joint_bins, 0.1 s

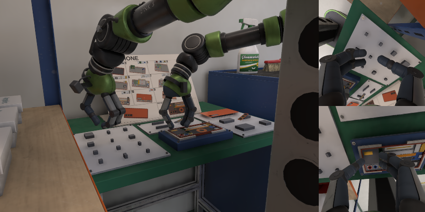R joints -42 -7 85 36 -56 118, 311 60 52, -3 -1 -100, -1 -100 1, 31, tips 0 -25 145, 12 23 147, -12 23 147. L joints 16 -32 109 -14 -39 -159, 296 300 85, 0 0 -100, 87 49 0, 22, tips 0 20 130, 12 -19 131, -12 -19 131. Torso joints 824. Base. Camera -282 428 271, 87 -44 -23, -46 -89 -2

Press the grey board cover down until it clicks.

128 127 130 127 127 129 62 128 129 128 128 128 128 128 128 128 128 128 128 128 128 128 45 128 128 128 128 128 128 128 128 128 128 128 128 128
